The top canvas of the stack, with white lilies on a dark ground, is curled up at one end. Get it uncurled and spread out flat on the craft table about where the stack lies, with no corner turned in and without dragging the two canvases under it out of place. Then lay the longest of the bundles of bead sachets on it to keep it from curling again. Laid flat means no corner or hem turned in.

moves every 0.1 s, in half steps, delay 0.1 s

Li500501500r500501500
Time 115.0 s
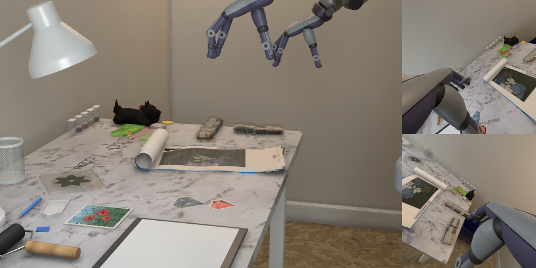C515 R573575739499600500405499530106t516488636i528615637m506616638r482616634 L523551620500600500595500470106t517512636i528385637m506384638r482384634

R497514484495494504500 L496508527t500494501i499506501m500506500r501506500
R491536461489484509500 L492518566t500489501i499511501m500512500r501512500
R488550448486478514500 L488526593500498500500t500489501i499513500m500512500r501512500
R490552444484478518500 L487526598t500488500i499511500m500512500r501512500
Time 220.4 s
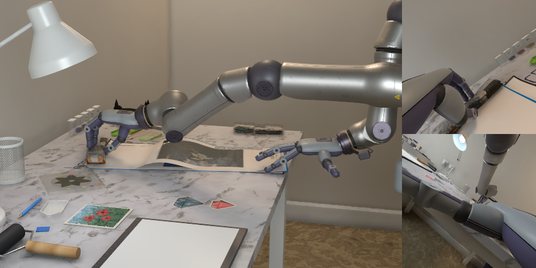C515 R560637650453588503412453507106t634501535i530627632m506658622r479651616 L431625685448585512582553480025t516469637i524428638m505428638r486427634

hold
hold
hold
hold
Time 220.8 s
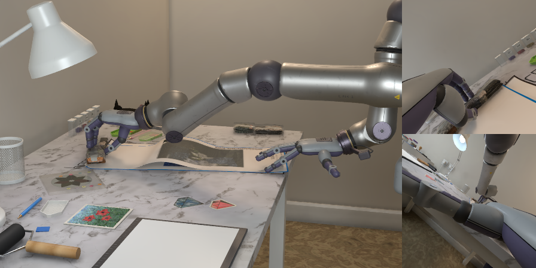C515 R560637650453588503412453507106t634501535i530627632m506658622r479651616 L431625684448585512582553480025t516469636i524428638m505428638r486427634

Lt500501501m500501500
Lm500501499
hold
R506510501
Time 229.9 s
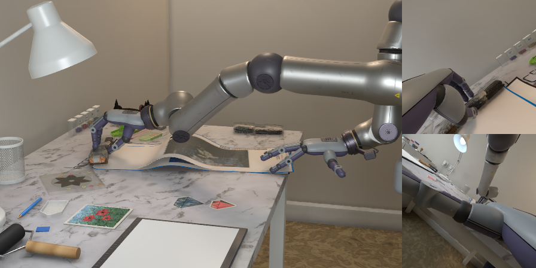C515 R563637650453588503412452507106t634501535i530626633m506658622r479651616 L434625684448585510583553484023t517467636i524427638m506428638r487433634

L500510503497502484500
L500508503
R504512502 L496508501
L493508501
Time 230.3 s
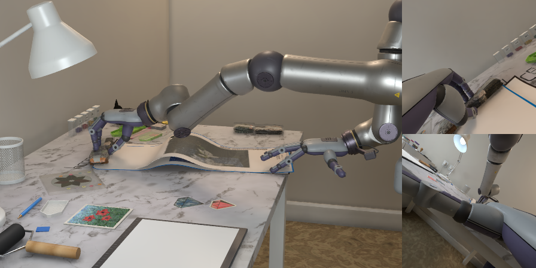C515 R563637650453588503412452507106t634501535i530626633m506658622r479651616 L434625684455589509587546482023t517467636i524426638m505428638r487433634

L490508500
L488508502
L488508502
L491508502
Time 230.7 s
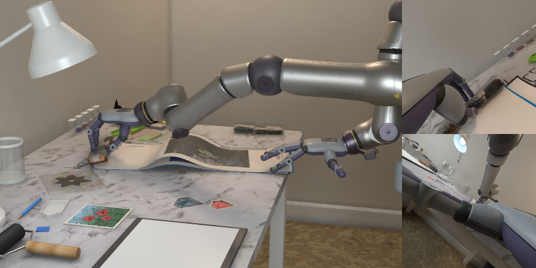C515 R563637650452588503412452506106t634501535i530626633m505658622r479651616 L432626684455589509587546482023t517467636i524427638m505429638r487433634

hold
L497508500
hold
hold
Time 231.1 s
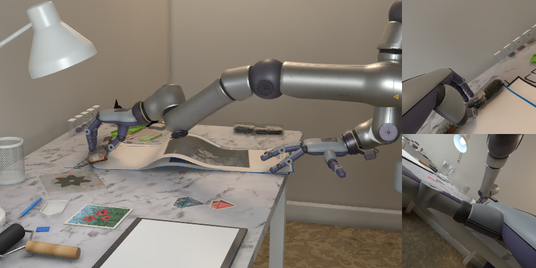C515 R563637650452588503412452506106t634501535i530626633m505658622r479651616 L431626684456589509587545482023t517468636i524427638m506429638r487433634

hold
hold
hold
hold
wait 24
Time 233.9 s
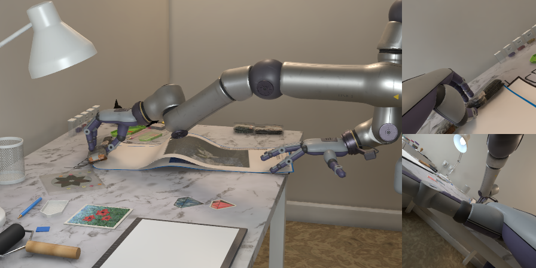C515 R563637650452588503412452506106t634501535i530626633m505658622r479651616 L431626684456589509587545482023t517468636i524427638m506429638r487433634

hold
hold
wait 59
L502508499499500496500
L504508499499500493500t500495500i500502500m500501500
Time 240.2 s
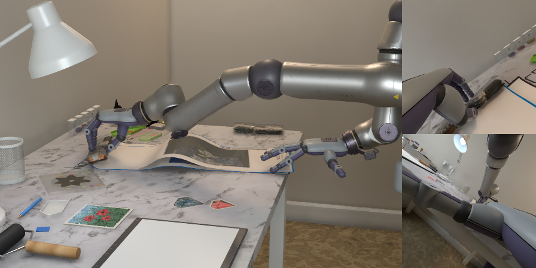C515 R563637650452588503412452506106t634501535i530626633m505658622r479651616 L431626684457590509588544482023t517467636i524427638m505429638r487433634

L506508498498500491500t500492498i500505499m500502499
L506508498498500491500t501490498i499506499m500503499
L506508501498500494500r500501500
L506508501498500494500
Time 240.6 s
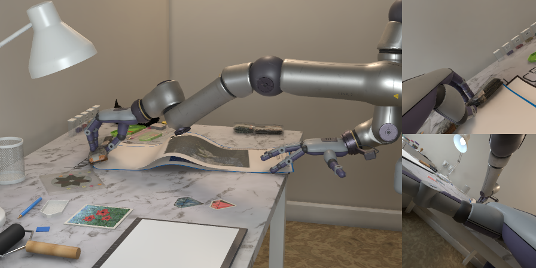C515 R563637650452588503412452506106t634501535i530626633m506658622r479651616 L432626684461592508590540482017t517462636i524428638m505429638r487432634

Lt500494498i500505499m500503499
L502508499m500504499
L502504499i500505499
L502498499t500496499r500501500
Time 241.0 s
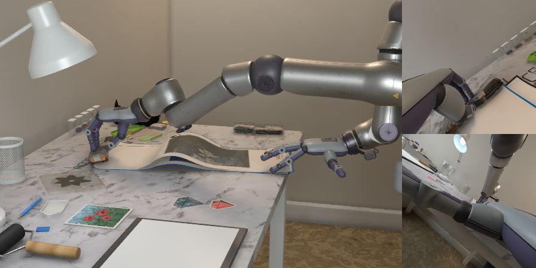C515 R563637650452588503412452506106t634501535i530626633m505658622r479651616 L433625684462592508590538481013t517459635i524429638m505430637r487433634

L502490499
L502482499r500501500
L500474500i500504499r500501500
L500470500t500496499m500502500r500501500
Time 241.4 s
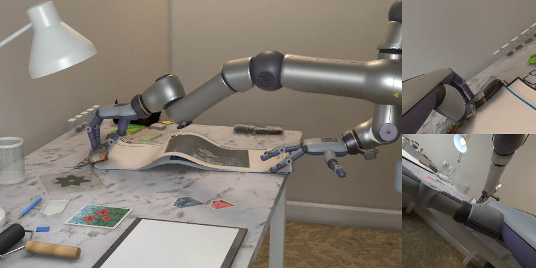C515 R563637650452588503412452506106t634501535i530626633m505658622r479651616 L433622684463593508591538481011t517459635i524431637m505432637r487434634

L499468498r500501500
L500472500i500504499m500502500
L500484500t501496499r500501500
L500492500
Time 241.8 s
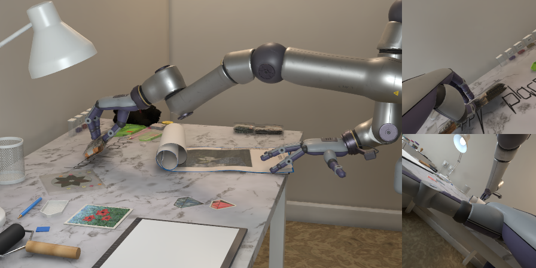C515 R563637650452588503412452506106t634501535i530626633m506658622r479651616 L433616684463593508591538481008t517458635i524433637m505434637r487435634

Lr500501500
Lt500496499m500501499r500501500
Li500503499
Lm500501500
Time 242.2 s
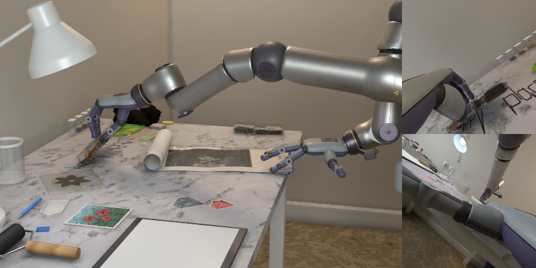C515 R563637650452588503412452506106t634501535i530626633m505658622r479651616 L433616684463593508591538481006t517457635i524433637m506435636r487436634

hold
hold
Lm500501500r500501500
Lt501496499
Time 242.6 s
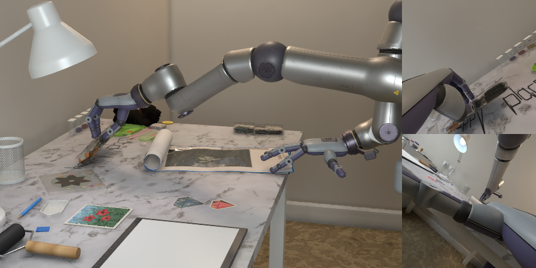C515 R563637650452588503412452506106t634501535i530626633m505658622r479651616 L433616684463593508591538481006t517457635i524434637m506435637r487436634

hold
Li500503500
hold
Lm500501500
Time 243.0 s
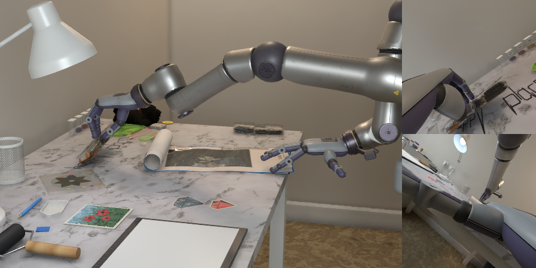C515 R563637650452588503412452506106t634501535i530626633m505658622r479651616 L433616684463593508591538481005t517456635i524434637m505435637r487437634

Lt501496499i500504499r500501500
Lm500502500
Lt501495499
Lr500501500
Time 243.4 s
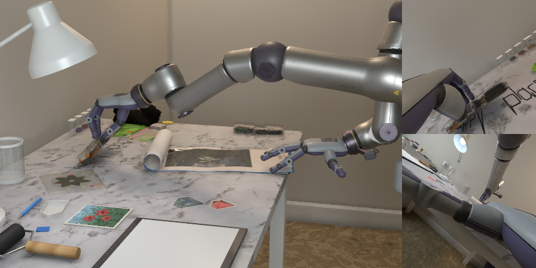C515 R563637650452588503412452506106t634501535i530626633m506658622r479651616 L433616684463593508591538481004t517456635i524435637m506437637r487438634

hold
Lt500497500r500501500
Lt500499500i500502500r500501500
Lt500501500i500501500
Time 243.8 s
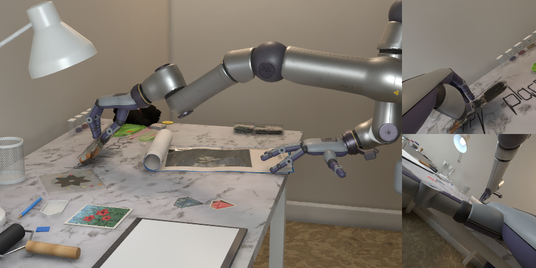C515 R563637650452588503412452506106t634501535i530626633m506658622r479651616 L433616684463593508591538481003t517456636i524435637m505437637r487439634

Lr500501500
Li500501500r500501500
Lt501500500
Lm500499500
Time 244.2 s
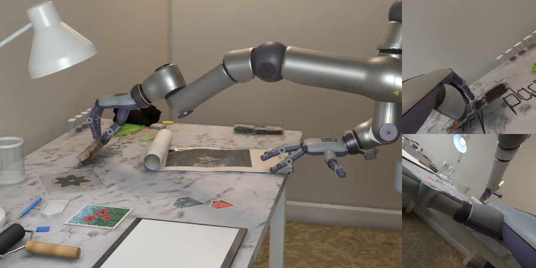C515 R563637650452588503412452506106t634501535i530626633m506658622r479651616 L433616684463593508591538481006t516458636i524435638m506437637r487440634

Li500501500m500499501
Lt500504501m500498501r500494500
hold
hold
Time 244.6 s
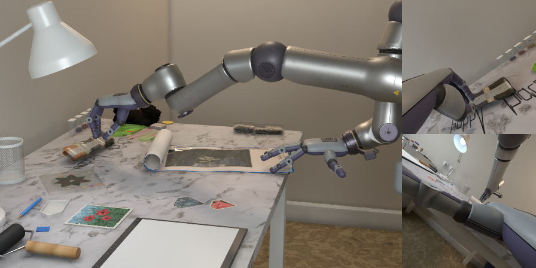C515 R563637650452588503412452506106t634501535i530626633m506658622r479651616 L433616684463593508591538481008t517460637i524436638m506436638r487436634

hold
hold
hold
hold
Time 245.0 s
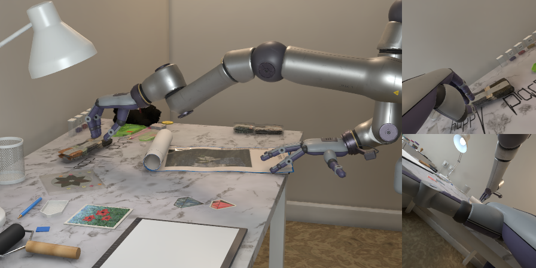C515 R563637650452588503412452506106t634501535i530626633m506658622r479651616 L433616684463593508591538481010t517462637i524436638m505435638r487434634

hold
Lt501490497i500498500m500498500r500498500
Lt501488496
Lt501488496i500495501m500495502r500495502
Lt502489495i500495501m500495502r500495501
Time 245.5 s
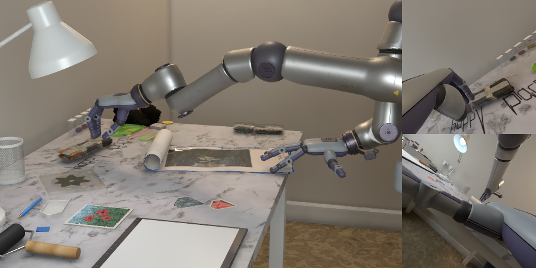C515 R563637650452588503412452506106t634501535i530626633m505658622r479651616 L433616684463593508591538481002t518453634i524434638m505434638r487433634

Lt502489495i500495501m500495502r500495501
Lt503489495i500495501m500495502r500495501
Lt503490494i500495501m500495502r500495501
Lt503490494i500495501m500495502r500495501
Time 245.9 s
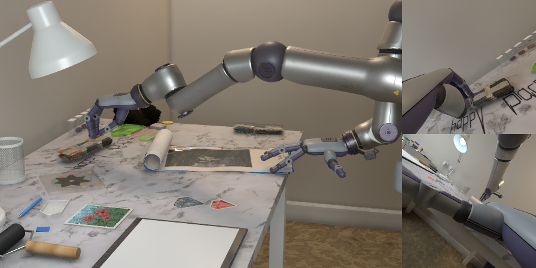C515 R563637650452588503412452506106t634501535i530626633m505658622r479651616 L433616684463593508591538481000t520440629i524428639m506427641r486426636

Lt502490494i500495501m500495502r500495501
Lt502491494i500495501m500494502r500495501
Lt502492494i500495501m500494501r500495501
Lt502492494i500495500m500494501r500495501
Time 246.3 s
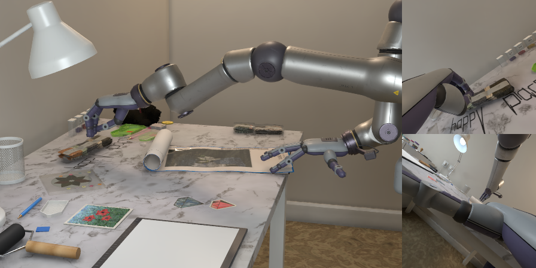C515 R563637650452588503412452506106t634501535i530626633m506658622r479651616 L433616684463593508591538481000t522431623i525420641m506421643r486420637

Lt502493495i501495500m500494501r500495501
L503504503499502498500t501494496i501495500m500494501r500495501
L507508505499504496500t501494496i501495500m500494501r500495500
L507508505t501494496i501495500m500494501r500495500
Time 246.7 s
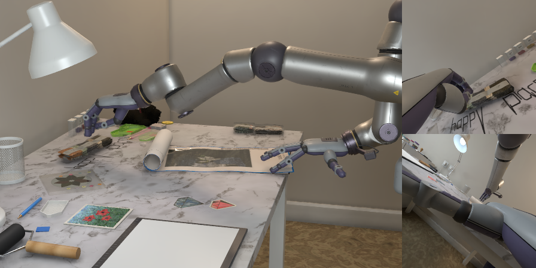C515 R563637650452588503412452506106t634501535i530626633m506658622r479651616 L434617685464593508591537480000t524425619i526413641m506413644r485414638

L507508505500502497500t502494495i501495500m500495500r500495500
L505508506499502496500i501495500m500496500r500495500
L506508508499504496500i501495500m500496500r500495500
L508508506499504496500t501497497i501495500m500496500r500494500
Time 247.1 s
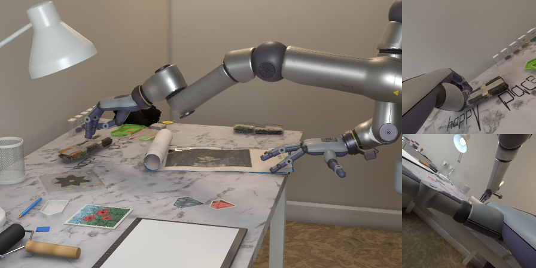C515 R563637650452588503412452506106t634501535i530626633m505658622r479651616 L435619686467594508591534478000t525420615i526406641m505407645r485408638

L507508505499502496500i501495500m500496500r499494500
L505508506499502496500t501498496i501495499m500496499r499494500
L505508506497504497500t501503502i501495499m500496499r499494500
L508508506497504497500t501503502i501495499m500496499r499494499
